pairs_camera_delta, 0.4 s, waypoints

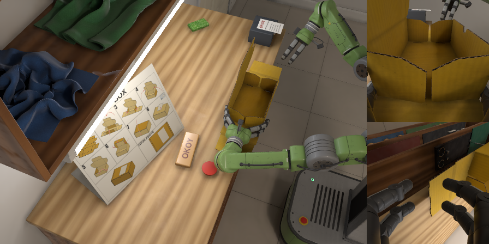R 472 -285 1578, -54 77 33, -33 16 -93, 40, tips 18 -28 146, 18 28 147, -18 28 147, -18 -28 146. L 248 -20 1391, 38 -63 68, 92 31 -22, 126, tips 18 85 138, 18 -81 142, -18 -78 143, -18 81 141. Base. Camera 1999, 0 -59 -81

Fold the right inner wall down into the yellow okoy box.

R: position x=-1 y=+23 z=+44 rotation rx=-5.1 ry=-3.0 rz=-3.9 grip=+1 thumb thumb_x=+0 thumb_y=+0 thumb_z=+0 index index_x=+0 index_y=+0 index_z=+0 middle middle_x=+0 middle_y=+0 middle_z=+0 ring ring_x=+0 ring_y=+1 ring_z=+0 | L: position x=+0 y=+1 z=+0 rotation rx=+0.0 ry=+0.0 rz=-0.1 thumb thumb_x=+0 thumb_y=-1 thumb_z=+0 index index_x=+0 index_y=+1 index_z=+0 middle middle_x=+0 middle_y=+16 middle_z=+5 ring ring_x=+0 ring_y=-19 ring_z=+7 | base forward=+0 left=+0 turn_left=+0.0
